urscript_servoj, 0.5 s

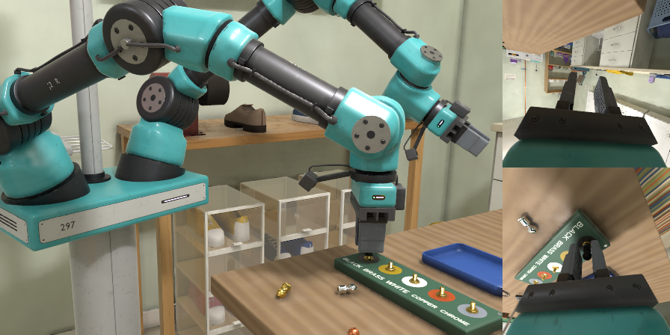R joints -15 69 56 158 -63 165, 742 55 48, 0 0 -100, -65 76 0, 19. L joints 12 38 88 54 -16 -71, 760 456 157, 81 24 -54, -26 97 4, 31. Camera 1116 -614 335, -67 71 -22, 72 69 0
servoj([-0.2573, 1.1962, 0.9764, 2.7585, -1.0923, 2.8883]) # right
rq_move(203) # right
servoj([0.2174, 0.6599, 1.5290, 0.9475, -0.2781, -1.2408]) # left
rq_move(171) # left

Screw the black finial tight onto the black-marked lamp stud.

servoj([-0.2569, 1.1965, 0.9762, 2.7583, -1.0930, 1.9125]) # right
